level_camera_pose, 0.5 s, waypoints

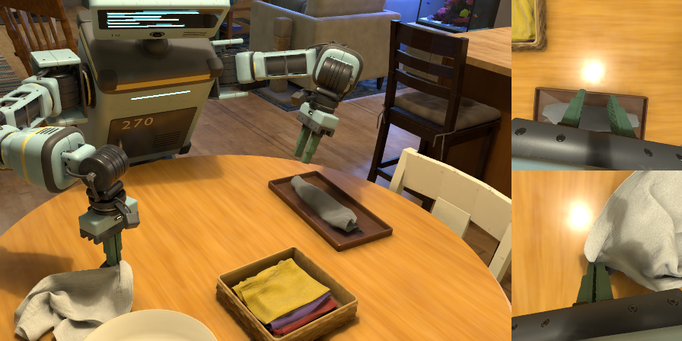R -259 655 831, 0 100 -1, -54 -1 -84, 2. L 142 542 1119, -30 94 -18, -36 7 93, 35. Base. Camera 717, 2 47 88, 100 -5 0
R435664458500600499446499416002 L536635530470594482464507593035 B500500500

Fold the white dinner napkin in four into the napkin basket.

R435662459500600499447499415003 L535635530
